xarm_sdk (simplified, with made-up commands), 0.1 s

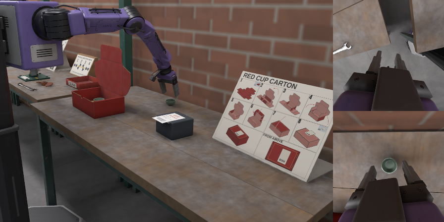R 697 -256 75, 36 1 -93, 2 -100 0, 75. L 305 424 143, 14 -1 -99, -60 -80 -8, 40. Base. Camera -601 -1311 509, 73 61 -31, 64 -77 2
right.set_servo_cartesian([697.0, -255.9, 74.7, -179.9, -21.2, 1.3])
right.set_gripper_position(683)
left.set_servo_cartesian([305.3, 424.4, 142.5, -175.6, -6.5, -37.5])
left.set_gripper_position(360)
base.move(0.0, 0.0, 0.0)

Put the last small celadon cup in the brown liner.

right.set_servo_cartesian([696.8, -253.3, 42.7, -179.8, -19.8, -3.7])
left.set_servo_cartesian([305.7, 424.3, 142.4, -175.6, -6.5, -37.5])
